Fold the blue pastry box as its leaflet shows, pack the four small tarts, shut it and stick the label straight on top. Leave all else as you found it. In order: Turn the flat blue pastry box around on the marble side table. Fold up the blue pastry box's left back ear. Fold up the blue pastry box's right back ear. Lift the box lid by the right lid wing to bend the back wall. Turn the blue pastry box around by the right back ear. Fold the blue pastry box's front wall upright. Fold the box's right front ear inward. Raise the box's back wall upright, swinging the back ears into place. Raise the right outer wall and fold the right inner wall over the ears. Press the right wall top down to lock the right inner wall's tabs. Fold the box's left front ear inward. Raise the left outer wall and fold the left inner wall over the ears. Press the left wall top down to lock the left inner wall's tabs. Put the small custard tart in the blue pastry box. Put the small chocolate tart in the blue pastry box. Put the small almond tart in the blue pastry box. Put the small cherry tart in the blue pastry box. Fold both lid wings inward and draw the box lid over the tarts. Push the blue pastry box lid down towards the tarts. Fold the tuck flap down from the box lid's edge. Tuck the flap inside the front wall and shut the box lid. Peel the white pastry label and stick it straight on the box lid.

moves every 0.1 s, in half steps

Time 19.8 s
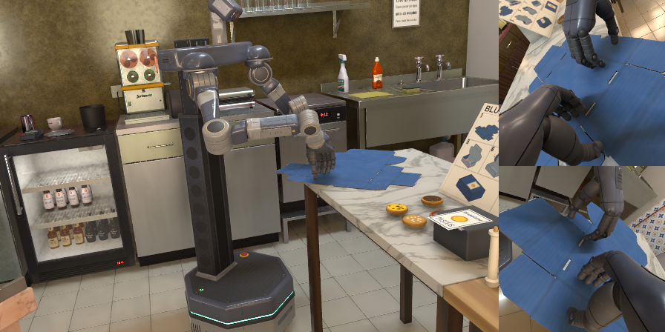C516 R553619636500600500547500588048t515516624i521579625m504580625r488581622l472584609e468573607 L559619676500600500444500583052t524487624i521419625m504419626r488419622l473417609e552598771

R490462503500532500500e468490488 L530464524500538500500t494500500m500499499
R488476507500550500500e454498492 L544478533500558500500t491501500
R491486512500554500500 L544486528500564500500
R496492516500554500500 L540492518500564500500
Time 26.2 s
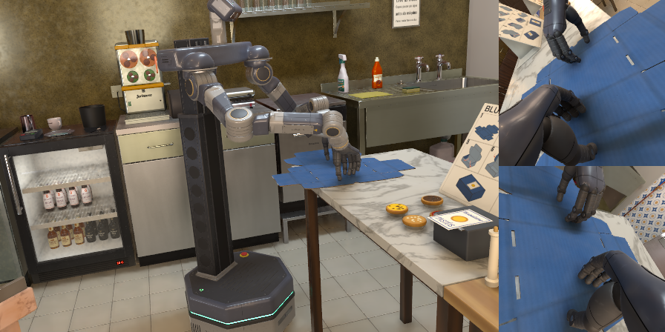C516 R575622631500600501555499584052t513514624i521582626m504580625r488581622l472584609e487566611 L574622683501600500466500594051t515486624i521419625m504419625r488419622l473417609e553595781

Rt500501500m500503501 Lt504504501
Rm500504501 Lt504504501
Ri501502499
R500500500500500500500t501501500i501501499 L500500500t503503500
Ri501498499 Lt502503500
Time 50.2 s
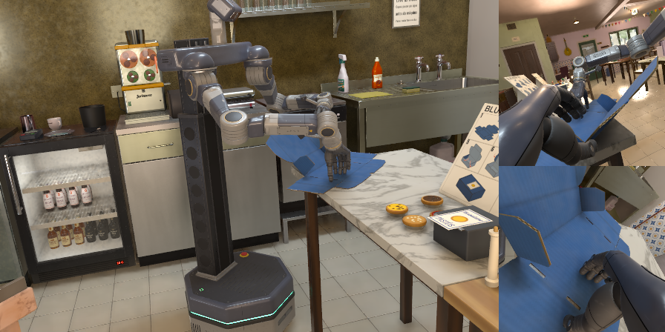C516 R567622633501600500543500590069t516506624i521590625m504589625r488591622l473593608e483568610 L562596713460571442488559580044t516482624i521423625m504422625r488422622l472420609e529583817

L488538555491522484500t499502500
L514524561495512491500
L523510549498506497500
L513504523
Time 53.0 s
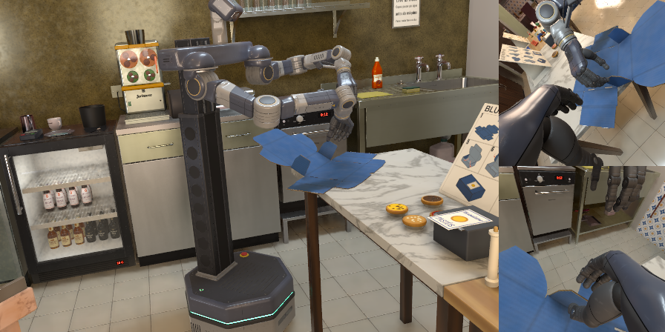C516 R575602691462589526557501582031t515525625i521571625m504570626r488570622l472573609e510560628 L597576729500600500504500600088t515505624i521402625m504402625r488401622l472402606e557536818

R475544517t500504500i500495500m500494500r500494500l500492500
R483530507t500505500i500495500m500494500r500494500
R495512503t500505500i500495500m500494500r500494500l500495500
Ri500495500m500495500r500495500l500495500
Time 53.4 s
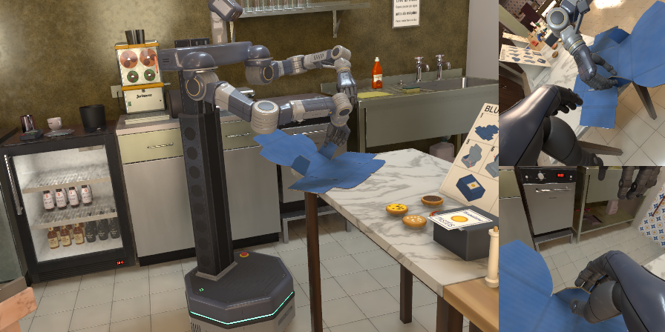C516 R573608693462588527558500582017t515531625i521563626m504562626r488563622l472566609e508564628 L597576729500600500504500600088t515505624i521402625m504402625r488401622l472402606e557536818

R496502500t500506498i500496499m500497499r500495500l500494500
Rt501518494i500491497m500494498
R495502499t500503500i500497500m500498500r500496500l500496500 L497498499
R496502500t501505498i500497499m500498499
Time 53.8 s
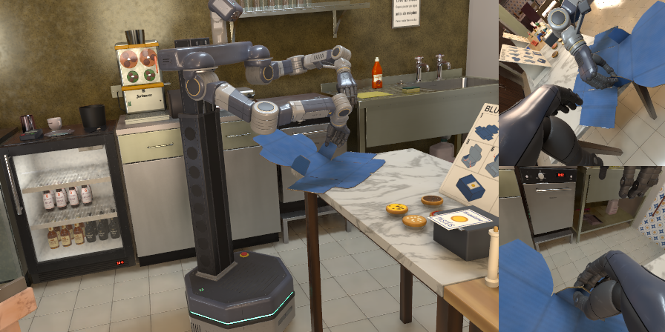C516 R573608693462588527558500582003t516540623i521557625m504558625r488558622l472560609e508565628 L597576729500600500504500600088t515505624i521402625m504402625r488401622l472402606e557536818

Rt502515494i499491497m500496498r500497500l500497500
R496502500t504531483i499483492m500490495r500496499l500496500
Ri499483492r501493497
Ri499482492m501491496r501492497
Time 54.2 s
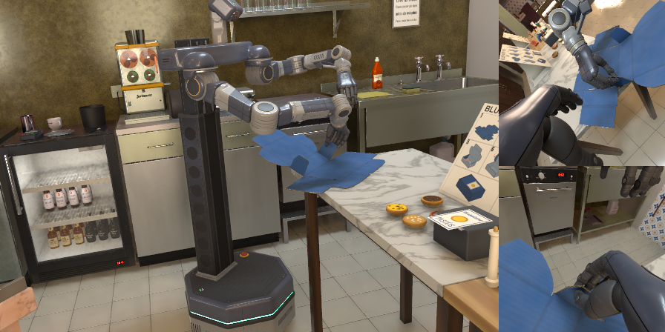C516 R572609693462588527558500582000t516544621i521556624m504556624r488556622l472556610e507565628 L597576729500600500504500600088t515505624i521402625m504402625r488401622l472402606e557536818

Rm501490496
Rr500495498
Rt502528484i495481491m500492496
Rm500492496
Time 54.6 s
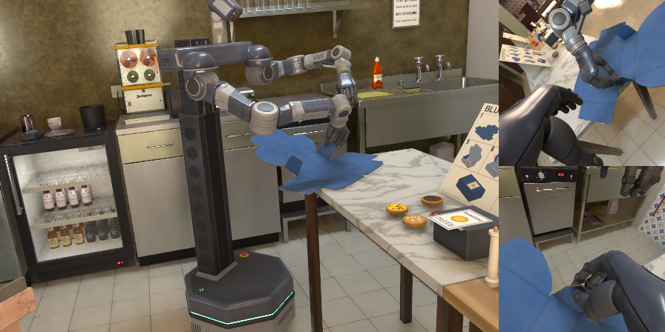C516 R572609693462588527558500582000t518543622i527555624m504555624r487554621l472555609e507565628 L597576729500600500504500600088t515505624i521402625m504402625r488401622l472402606e557536818

hold
R496498500 L496498500
L494496501
R496498500
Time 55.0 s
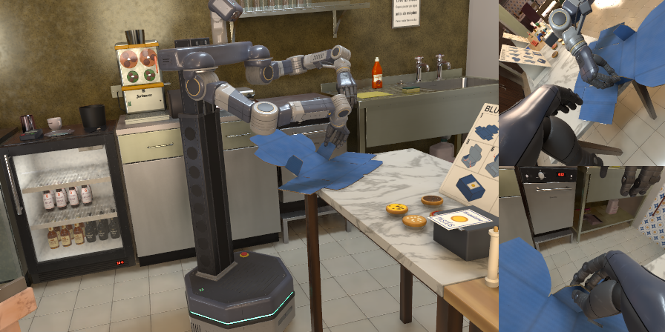C516 R572609693462588527558500582000t519543622i528555624m504554624r487554621l472555609e507565628 L596576730500600500504500600088t515505624i521402625m504402625r488401622l472402606e557536818

Ri492481490 L497498499
hold
hold
hold
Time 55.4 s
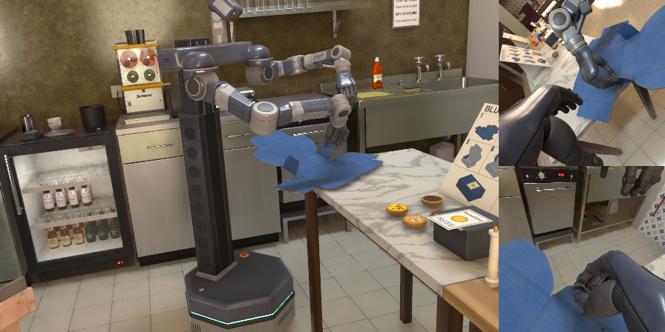C516 R572609693462588527558500582000t517544621i521556624m503554624r487553621l472555609e507565628 L597576729500600500504500600088t515505624i521402625m504402625r488401622l472402606e557536818

hold
hold
R519496496500518500500t501527484
R539496496500538500500
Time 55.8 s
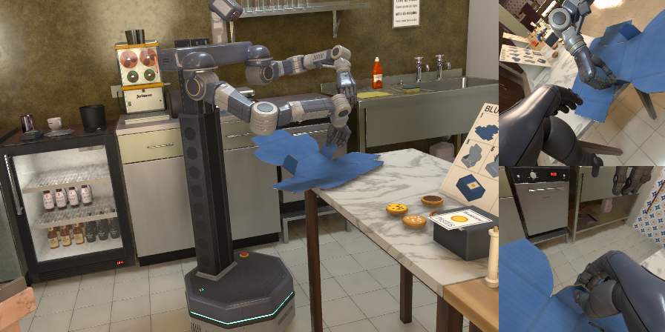C516 R575608693464588530565500576000t517544621i521556624m503554624r487553621l472555609e507565627 L597576729500600500504500600088t515505624i521402625m504402625r488401622l472402606e557536818

R546496492500544500500e494496490
R545498490499544498500e496492489
R544498484499544498500e494494490
R542498481502544499500e492496491
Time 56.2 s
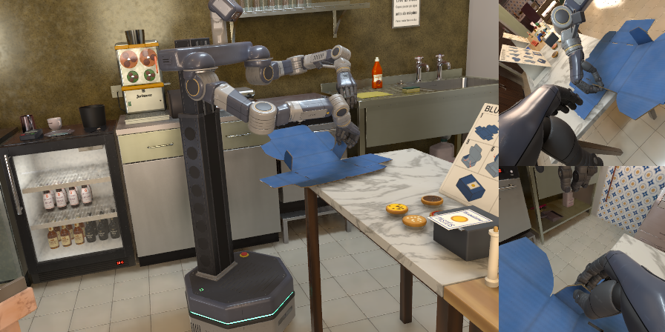C516 R586608691476588540587501550000t517544621i521556624m503554624r487553621l472555609e506564625 L597576729500600500504500600088t515505624i521402625m504402625r488401622l472402606e557536818

R540498477502544499500
R540498473499544498500
R535498469499544498500t500526485m501492496
R531498466500544500500
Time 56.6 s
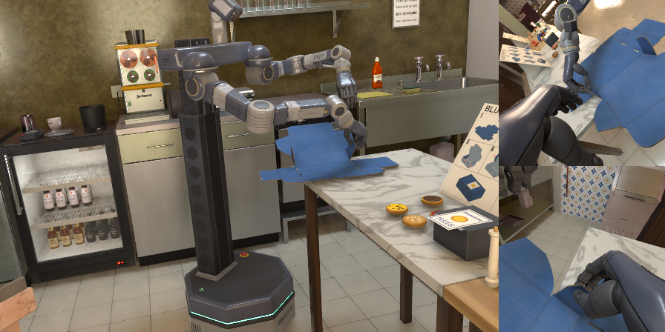C516 R596608685491588546598500518000t517544621i521556624m504554624r487553621l472555609e504563622 L597576729500600500504500600088t515505624i521402625m504402625r488401622l472402606e557536818

R529498463500544500500e499476487
R527498459500544500500
R522498458500544500500
R519498457500544500500
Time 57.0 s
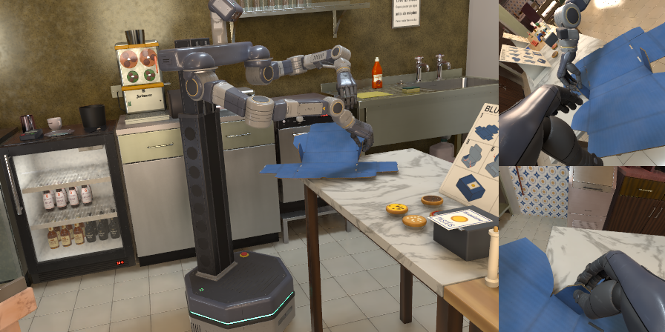C516 R603608676507589546599500485000t517544621i521556624m504554624r487553621l472555609e503558619 L597576729500600500504500600088t515505624i521402625m504402625r488401622l472402606e557536818

R515498454500544500500
R512498452500544500500
R506498450500546500500e501492497
R502498451500546500500e498496497
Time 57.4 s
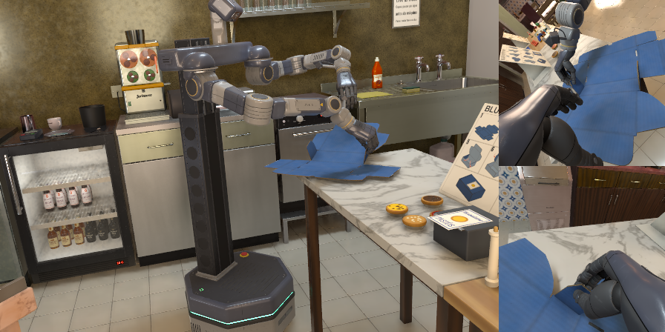C516 R606608665522589541588500453000t517544621i521556624m504554624r487553621l472555609e503555618 L597576729500600500504500600088t515505624i521402625m504402625r488401622l472402606e557536818

R497498451500544500500e496502498
R495500450500544500500e498506501
R489498449500544500500e495506499
R485500449500544500500e497506499
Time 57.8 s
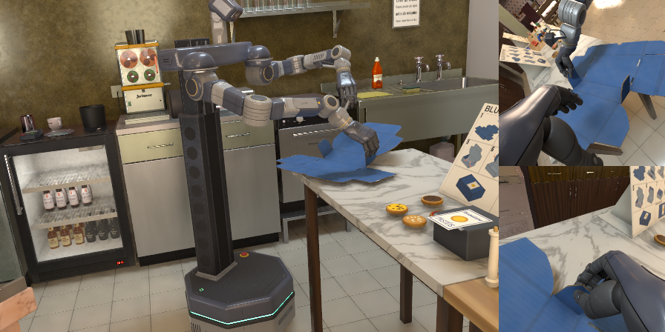C516 R605608653534589531568500426000t517544621i521556624m504554624r487553621l472555609e501556617 L597576729500600500504500600088t515505624i521402625m504402625r488401622l472402606e557536818

R481500451500544500500t499526485i498478489m501491495r501497499e501504502
R477498456500544500500e502504503
R473498456500544500500e502504503
R469498458500544500500e502506503
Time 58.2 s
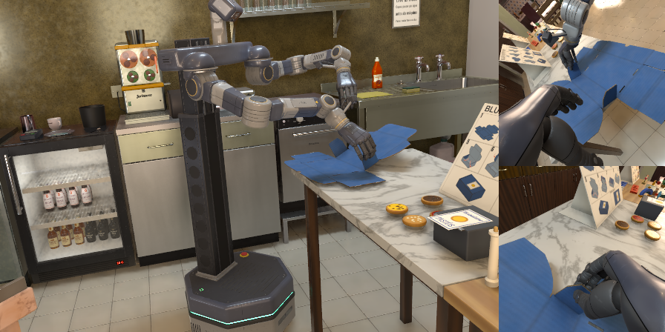C516 R601608642543589518539500408000t517544621i522556624m504554624r488553621l472555609e501557617 L597576729500600500504500600088t515505624i521402625m504402625r488401622l472402606e557536818

R466498460500544500500e502506503
R462500462500544500500e503506505
R460500465500544500500e503506505
R456498467500542500500e503506505
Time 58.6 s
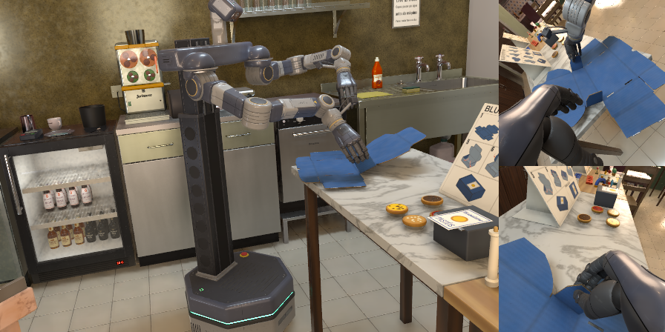C516 R593608634547588503507500400000t517544621i522556624m504554624r488553621l472555609e501559618 L597576729500600500504500600088t515505624i521402625m504402625r488401622l472402606e557536818

R452498472500542500500e503508505
R449500476500544500500e505510509
R449500479500544500500e506510510
R448498481500544500500t498526486
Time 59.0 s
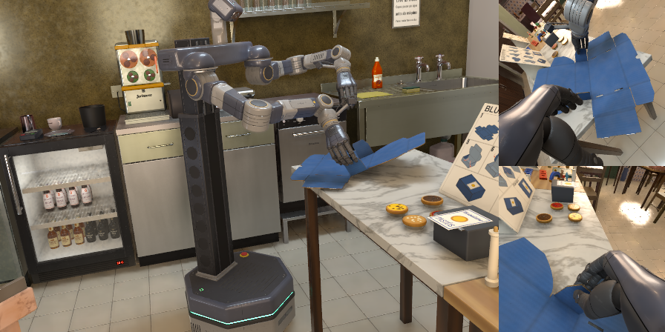C516 R584608628546588489478500403000t516544621i522556624m504554624r488553621l472555609e501561619 L597576729500600500504500600088t515505624i521402625m504402625r488401622l472402606e557536818

R445500488501544502500
R448500493501540502500
R468498495500524500500
hold
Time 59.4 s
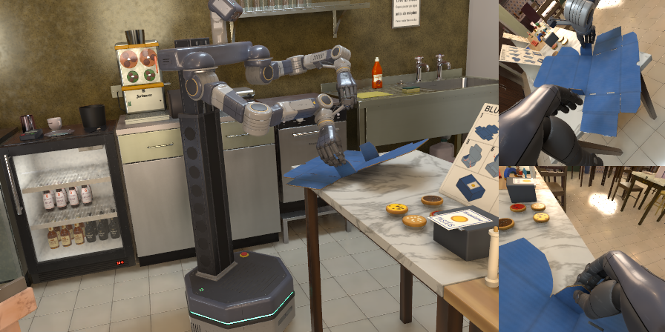C516 R573608626541588478452500412000t516544622i522556624m504554624r488553621l472555609e501564620 L597576729500600500504500600088t515505624i521402625m504402625r488401622l472402606e557536818

hold
hold
R494500494500496500500
R490502490500492500500
R487504489500488500500
